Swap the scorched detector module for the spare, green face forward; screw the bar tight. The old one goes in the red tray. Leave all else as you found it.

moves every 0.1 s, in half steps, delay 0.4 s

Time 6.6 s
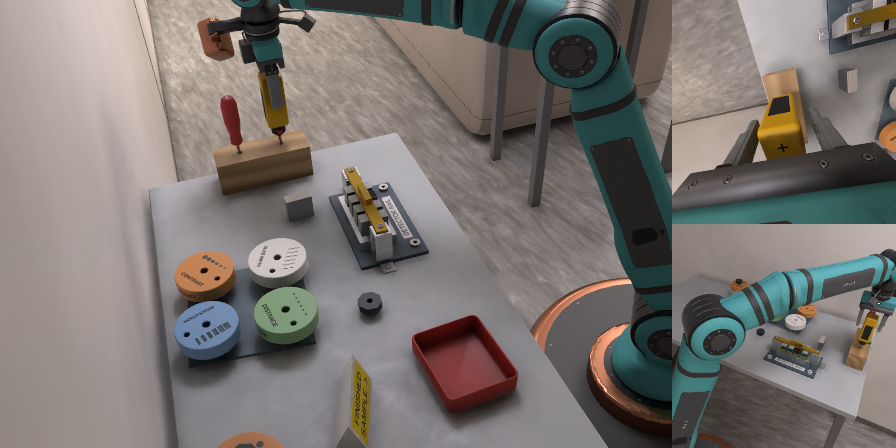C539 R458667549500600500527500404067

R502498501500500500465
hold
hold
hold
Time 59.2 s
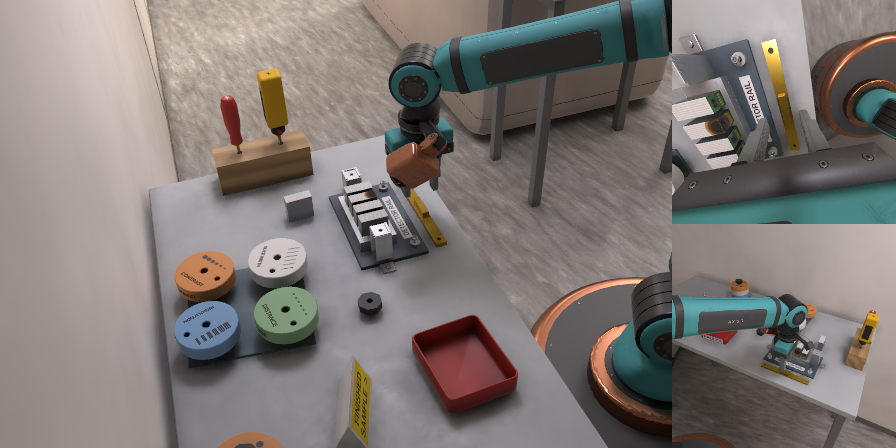C539 R523693506500600500596500527053

R406522486
R444540491
R472550494
R492554498
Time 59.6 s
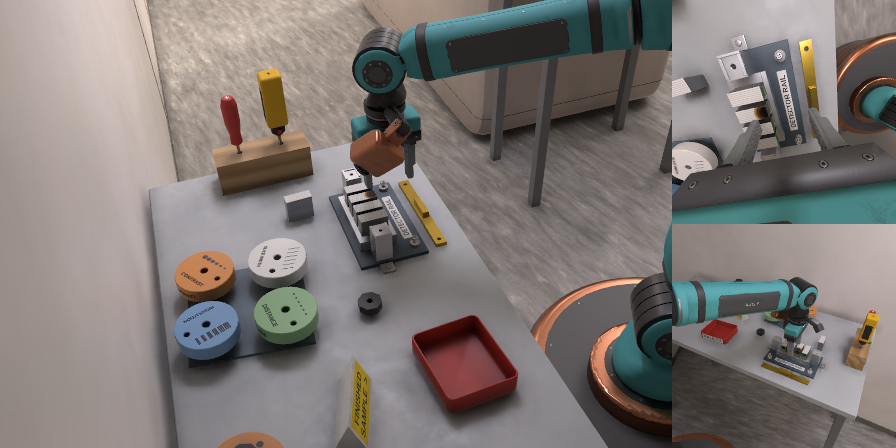C539 R507686504501600500596499527066

R498546499
hold
R502514499499500502473
hold
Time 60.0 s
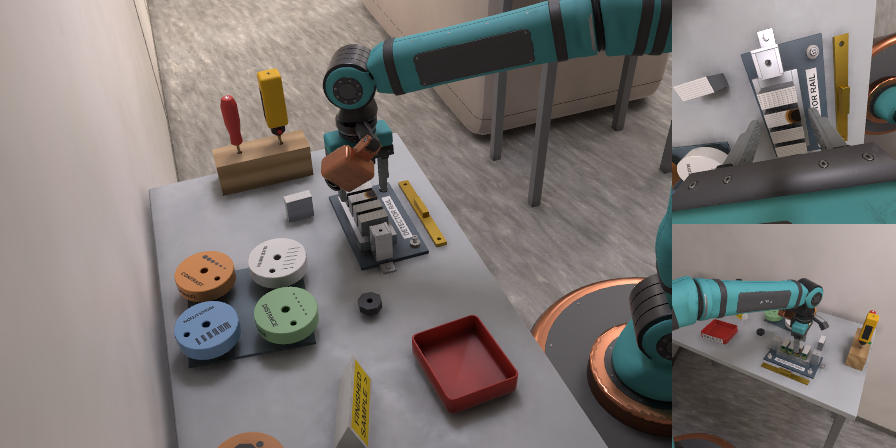C539 R498692503501600500596499527066

hold
hold
hold
hold
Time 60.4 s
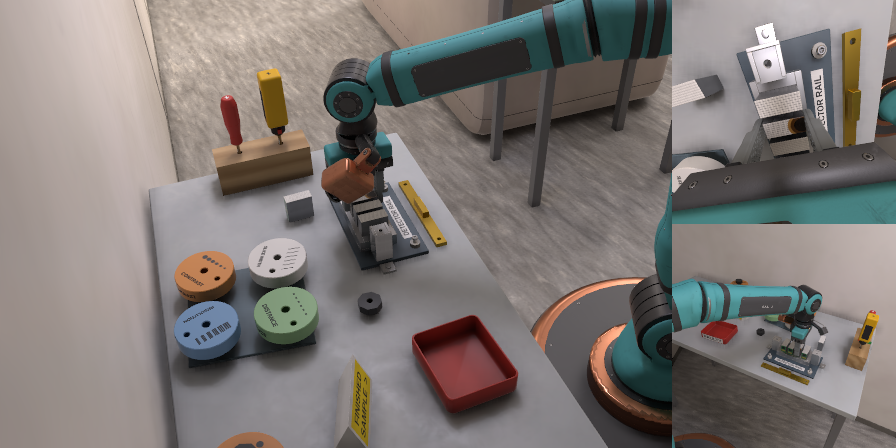C539 R497697503500600500596500527049

R502474501
R502448501
R502414499
R504392493
R512396472
R524412444
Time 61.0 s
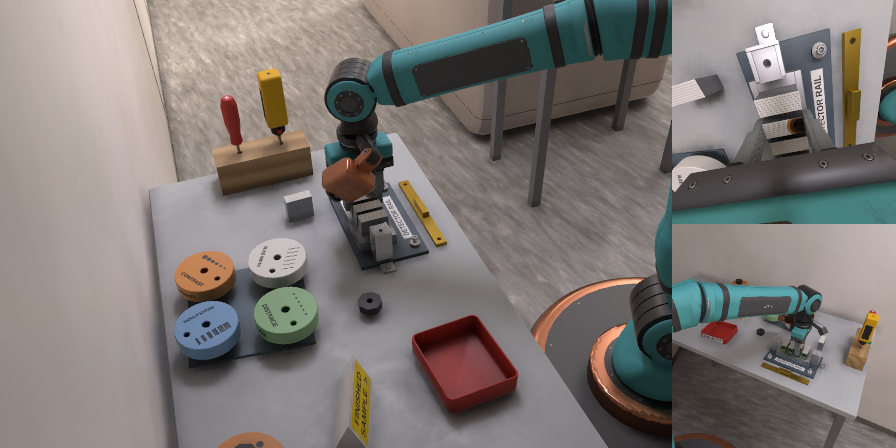C539 R497696503500600500596500527049

R539438405
R550456371
R560472346
R565480335
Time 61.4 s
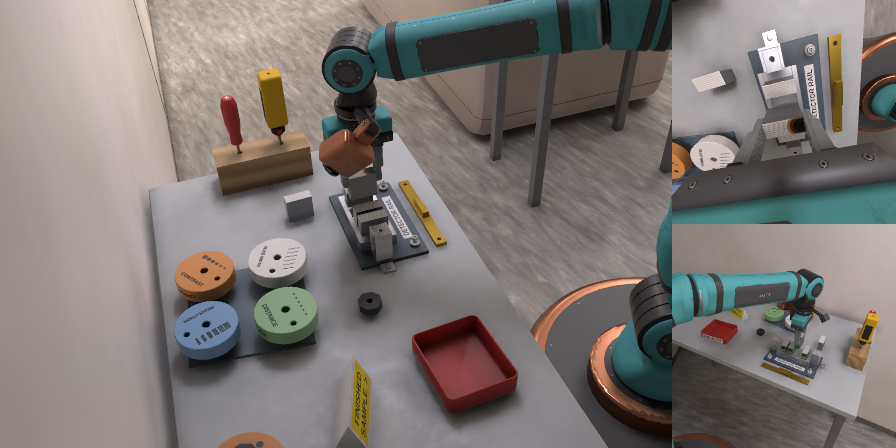C539 R498680499500600500596500527049

R567488332
R567496330498502499500
R567508330
R567518330
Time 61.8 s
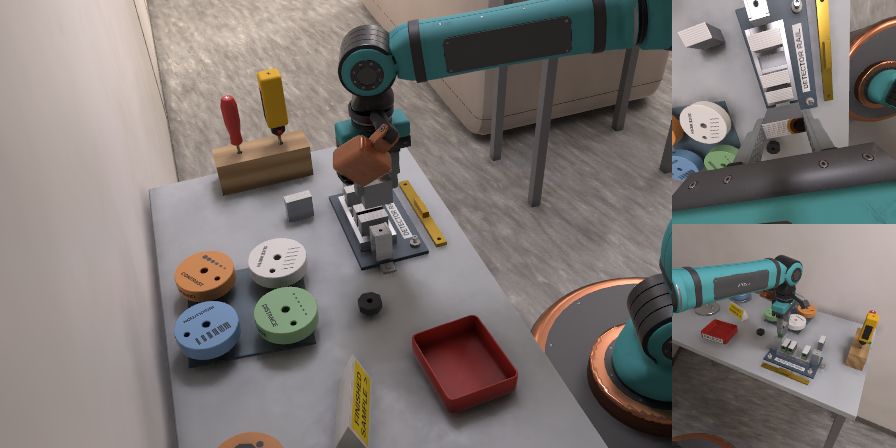C539 R505675481500600501596500527049

R566530330
R565536333
R563540341
R560538353
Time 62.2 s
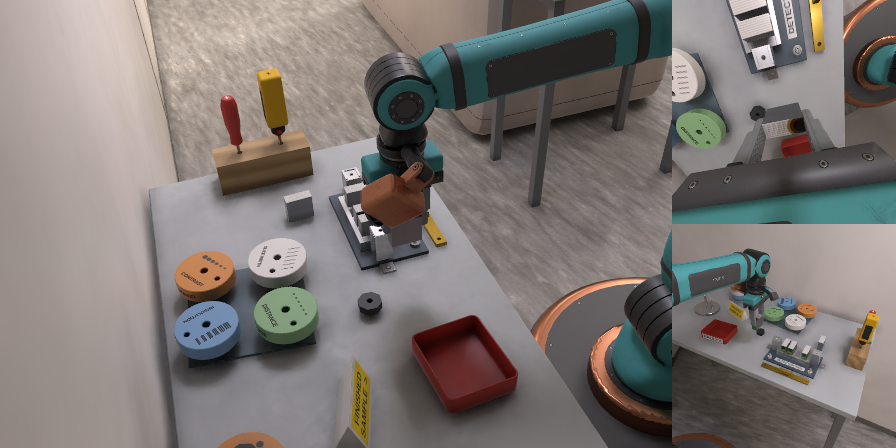C539 R515675455500600501596500526049

R550532381
R537522413
R521512448
R511506474
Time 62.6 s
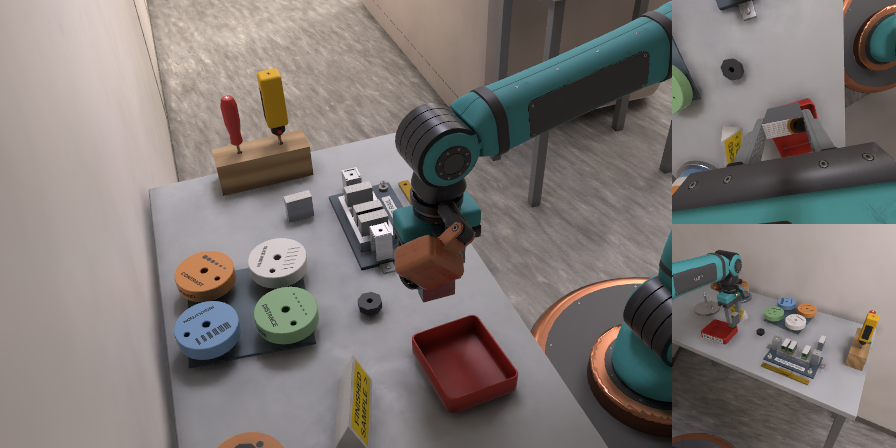C539 R524681430500600501596500526049

hold
hold
hold
hold
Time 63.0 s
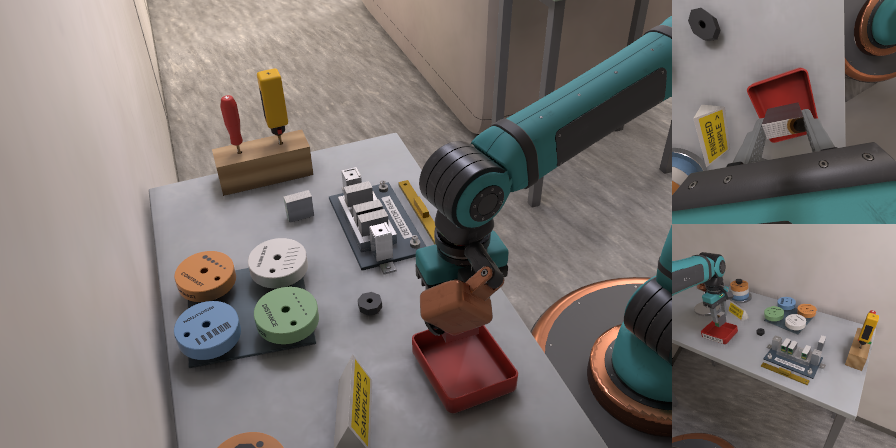C539 R530685416500600500596500526049

hold
hold
R499498502
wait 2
R502524501
R502548501
R502570499
R502574499
